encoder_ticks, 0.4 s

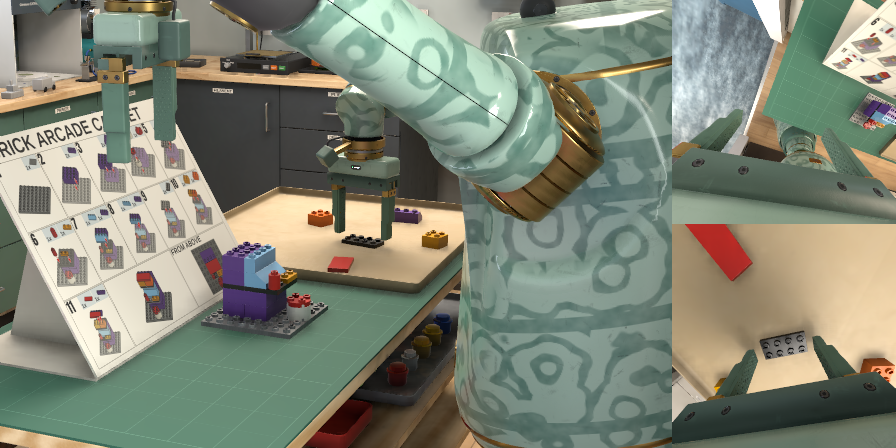R joints 113 94 -118 104 -122 92 -87, 363 -533 30, -1 0 -100, 94 -34 -1, 77. L joints 142 44 -110 104 160 -116 94, 446 216 306, 0 0 -100, 0 -100 0, 110. Torso joints 290. Base. Camera 51 1220 499, 19 -95 -25, -98 -20 1
3339,3120,706,3229,664,3096,1056,77,3667,2547,797,3227,3870,733,3116,110,290,0,0,2048

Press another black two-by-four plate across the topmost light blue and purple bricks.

3325,3114,693,3224,675,3061,1072,77,3667,2547,797,3226,3870,733,3116,110,290,0,0,2048
